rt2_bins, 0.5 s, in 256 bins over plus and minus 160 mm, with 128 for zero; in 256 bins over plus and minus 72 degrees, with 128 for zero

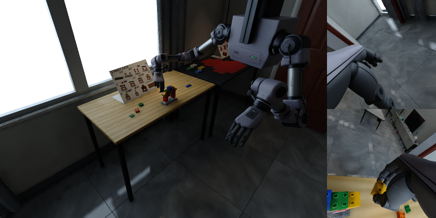R 425 -424 160, 1 -1 -100, 29 96 -1, 25, tips 15 28 124, 22 68 125, 5 68 125, -12 43 55, -28 40 51. L 460 340 288, 0 0 -100, -100 0 0, 96, tips 15 12 123, 26 -105 124, 5 -106 125, -16 -106 122, -40 -102 103. Base. Camera 1000 668 789, -40 -73 -55, -87 49 -1

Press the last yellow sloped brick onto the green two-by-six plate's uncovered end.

0 81 110 140 128 128 179 228 128 128 128 128 128 128 128 128 128 128 128 128 128 128 128 128 128 128 128 128 128 0 128 128 128 128 128 128 128 128 128 128 128 128 128 128 128 128 128 128
